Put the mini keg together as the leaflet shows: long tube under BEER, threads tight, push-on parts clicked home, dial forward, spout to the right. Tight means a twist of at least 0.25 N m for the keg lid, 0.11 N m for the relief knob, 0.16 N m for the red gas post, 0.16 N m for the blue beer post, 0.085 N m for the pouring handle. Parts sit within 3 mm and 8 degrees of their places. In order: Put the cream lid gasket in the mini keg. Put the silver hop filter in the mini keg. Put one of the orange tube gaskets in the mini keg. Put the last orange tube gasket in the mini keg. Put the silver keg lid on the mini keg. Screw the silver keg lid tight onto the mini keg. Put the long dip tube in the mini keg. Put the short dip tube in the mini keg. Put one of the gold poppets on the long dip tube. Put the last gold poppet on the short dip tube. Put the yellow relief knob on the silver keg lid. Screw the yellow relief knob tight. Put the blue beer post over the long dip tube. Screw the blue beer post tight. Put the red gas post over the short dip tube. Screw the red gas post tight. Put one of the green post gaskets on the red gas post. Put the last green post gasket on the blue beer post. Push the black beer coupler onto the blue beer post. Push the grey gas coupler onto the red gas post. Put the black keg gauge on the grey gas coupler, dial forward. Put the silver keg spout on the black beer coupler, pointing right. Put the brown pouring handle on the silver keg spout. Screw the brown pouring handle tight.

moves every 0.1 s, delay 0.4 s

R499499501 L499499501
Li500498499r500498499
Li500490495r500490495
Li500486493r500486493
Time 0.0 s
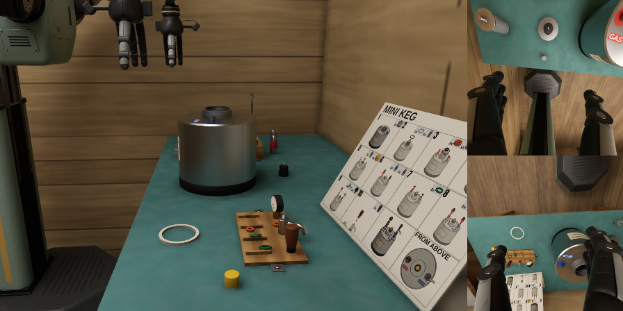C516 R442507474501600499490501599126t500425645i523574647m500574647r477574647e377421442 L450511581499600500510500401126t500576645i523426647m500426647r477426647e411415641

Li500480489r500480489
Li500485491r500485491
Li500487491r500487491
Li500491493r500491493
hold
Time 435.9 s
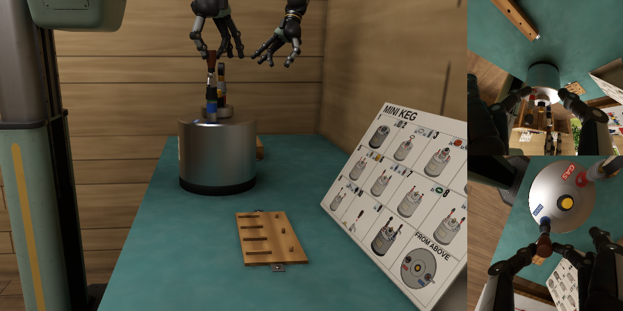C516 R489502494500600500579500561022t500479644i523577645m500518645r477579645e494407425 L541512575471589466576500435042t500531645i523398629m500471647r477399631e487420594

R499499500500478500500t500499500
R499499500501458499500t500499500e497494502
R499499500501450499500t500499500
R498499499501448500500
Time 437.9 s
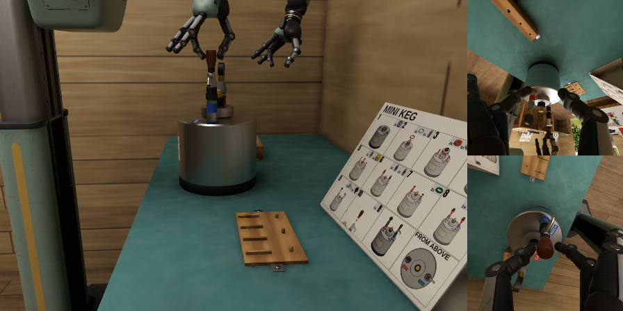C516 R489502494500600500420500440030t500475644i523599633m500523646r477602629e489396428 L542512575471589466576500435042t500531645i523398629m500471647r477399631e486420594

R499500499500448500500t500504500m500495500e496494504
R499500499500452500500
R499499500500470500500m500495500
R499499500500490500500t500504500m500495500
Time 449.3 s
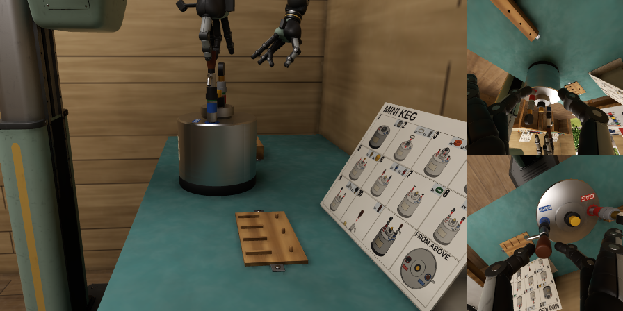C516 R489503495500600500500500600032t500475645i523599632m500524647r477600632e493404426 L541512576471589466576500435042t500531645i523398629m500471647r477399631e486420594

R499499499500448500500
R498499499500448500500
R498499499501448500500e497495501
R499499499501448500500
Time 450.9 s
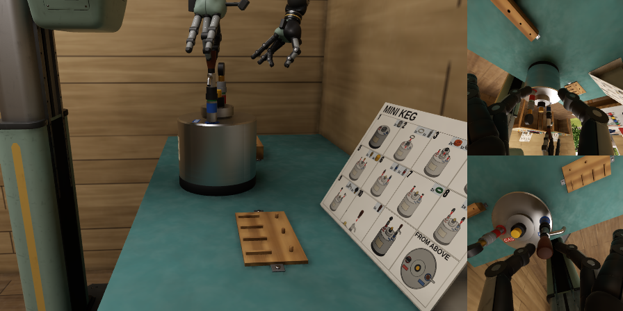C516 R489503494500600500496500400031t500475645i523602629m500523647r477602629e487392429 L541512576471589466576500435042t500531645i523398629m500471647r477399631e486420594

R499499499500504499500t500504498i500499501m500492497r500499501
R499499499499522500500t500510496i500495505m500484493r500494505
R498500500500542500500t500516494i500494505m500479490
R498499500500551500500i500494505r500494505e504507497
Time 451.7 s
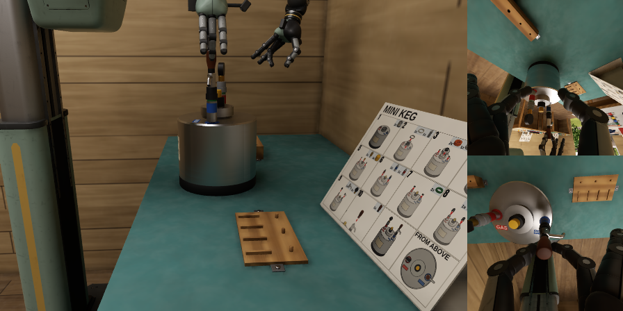C516 R489503494500600500480500402020t500479644i523597634m500517646r477597634e488394429 L542512575471589466576500435042t500531645i523398629m500471647r477399631e486420594

R499499500500553500500
R499499501499552500500i500497502r500497502e504506500
R499499501499553500500
R499499501500553500500
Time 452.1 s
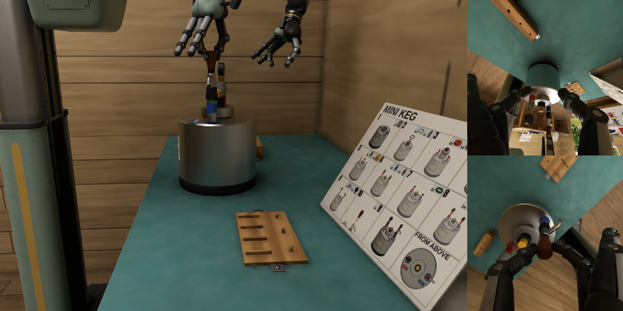C516 R489503494500600500416500446020t500480644i523590640m500517646r477590640e490396428 L542512575471589466576500435042t500531645i523398629m500471647r477399631e486420594

R499499501500552500500e503506498
R500499500499552500500
R500499501499552500500
R500499501500552500500e503506499
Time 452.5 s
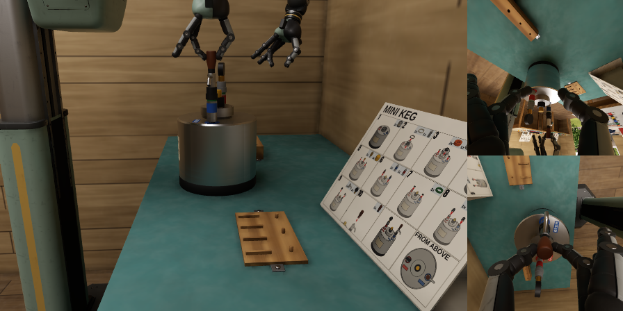C516 R489503494500600500401500513020t500480644i523587641m500517646r477587641e491400427 L541512575471589466576500435042t500531645i523398629m500471647r477399631e486420594

R500499500500552499500
R500499500499552499500
R500499500499552500500
R501499500500553500500e502506498
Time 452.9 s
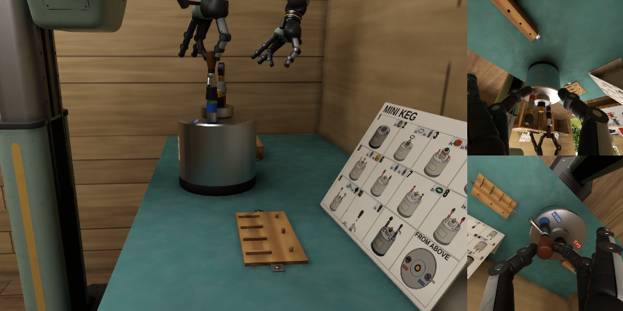C516 R489503495500600500448500585020t500480644i523587641m500517646r477587641e493402427 L541512575471589466576500435042t500531645i523398629m500471647r477399631e486420594

R501499499500553500500
R500499499500552500500
R500499499500548500500e502505498
R500499499500530500500
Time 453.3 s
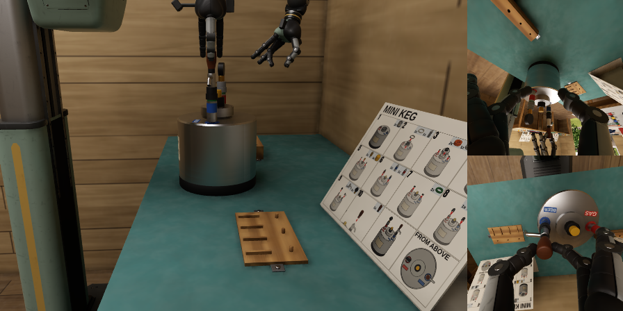C516 R489503495500600500515500599020t500480644i523587641m500517646r477587641e494405426 L541512576471589466576500435042t500531645i523398629m500471647r477399631e486420594

R500499499500511500500
hold
hold
Rt500511496m500484493
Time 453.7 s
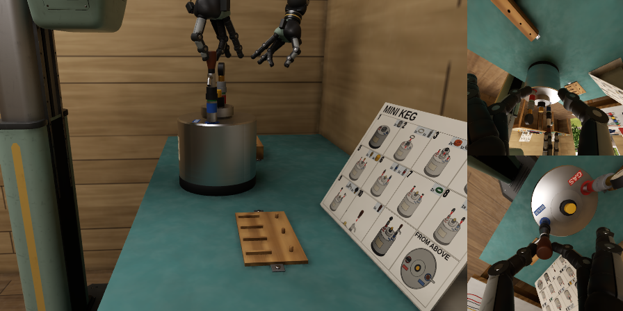C516 R489503495500600501579500562020t500479644i523587641m500517646r477587641e495407425 L542512576471589466576500435042t500531645i523398629m500471647r477399631e486420594

Rt500504499m500494498
Rt500499500m500501500
hold
Rm500501500
Rt500500499m500501500
Rt500498500m500503500
Rt500497500
Rt500497500
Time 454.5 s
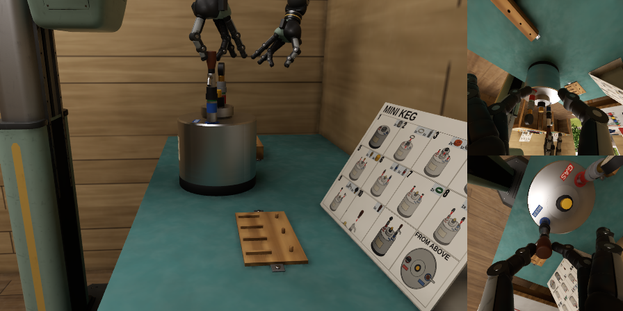C516 R489503495500600501580500560025t500476644i523587641m500519647r477587641e495407425 L541512575471589466576500435042t500531645i523398629m500471647r477399631e486420594

Rt500498500
R498500499500496500500i500507496m500503500r500506496
R498500500500478500500t500501500i500511492r500511492
R498499500500458499500i500511492r500511492
R498499500500449499500t500501500r500510492e498493502
R498499499500449500500i500507494
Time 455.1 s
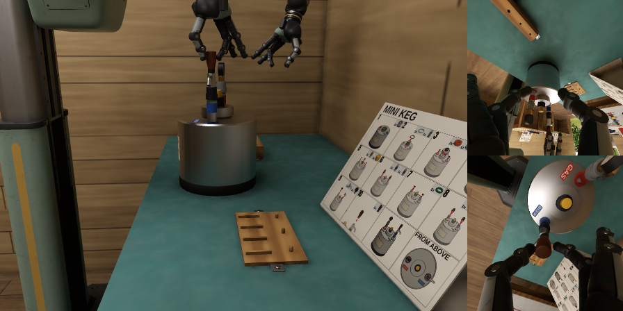C516 R490503495500600501579500561030t500474645i523587641m500521647r477587641e495407425 L542512575471589466576500435042t500531645i523398629m500471647r477399631e486420594

R498500499500448500500i500504496r500504496
R499500499501448500500i500504496e497494501
R499499499501448500500r500503497
R498499499500448500500i500504496r500502498
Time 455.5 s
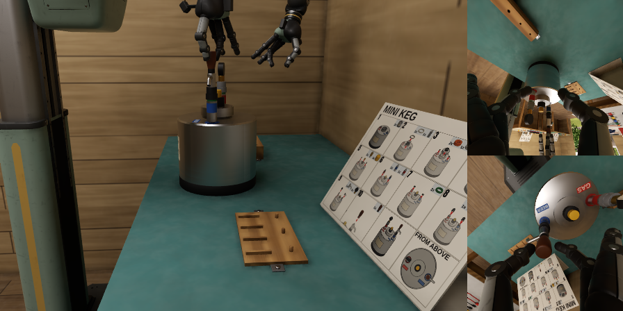C516 R489503495500600500519500598031t500475645i523598633m500524647r477600632e494405426 L541512576471589466576500435042t500531645i523398629m500471647r477399631e486420594

R498499499500448500500e497494502
R499499499501448500500
R498500499501447500500
R498500499500448500500r500503498e498494503
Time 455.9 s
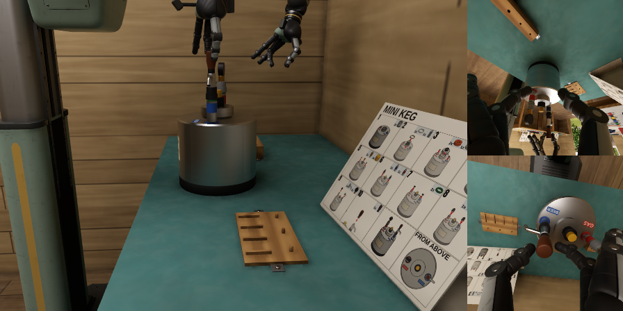C516 R489503495500600500451500587031t500475645i523598633m500524647r477599633e493402427 L542512575471589466576500435042t500531645i523398629m500471647r477399631e486420594

R499499499500448500500i500504496
R499499499501448500500r500504496
R499499499501448500500r500503497e496493501
R500499498501447499500
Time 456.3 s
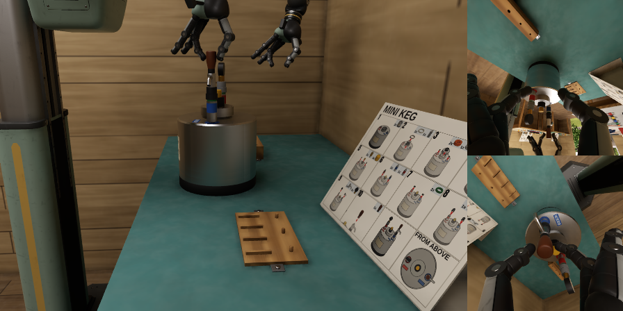C516 R489503495500600500401500517031t500475645i523597634m500524647r477598633e491399427 L542512575471589466576500435042t500531645i523398629m500471647r477399631e486420594

R499499499501447499500
R499499499500448500500i500504497r500501499e497494503
R499500499500448500500
R499500499501449500500t500501500i500505495m500498500
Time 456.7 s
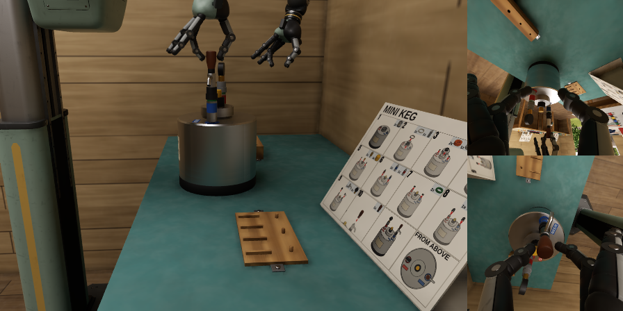C516 R489503494500600500420500440031t500475645i523597634m500524647r477602630e489396428 L542512576471589466576500435042t500531645i523398629m500471647r477399631e486420594

R499499499501448500500t500504500m500495500e496493503
R499499499501451500500
R499499499500470500500t500504500m500495500
R499499500500490500500t500504500m500495500
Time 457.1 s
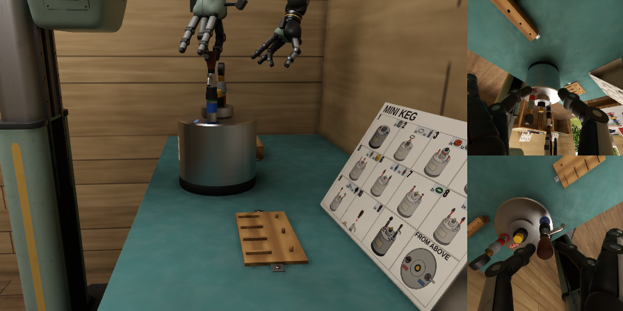C516 R489503494500600500477500403031t500475645i523599633m500524647r477602629e488394429 L541512576471589466576500435042t500531645i523398629m500471647r477399631e486420594

Rt500499500m500495500
R499500499500504499500t500503499m500494498r500499501
R499500499500522499500t500510497i500502499m500484494r500496504
R498500499500540500500t500517494i500498501m500476489r500494505
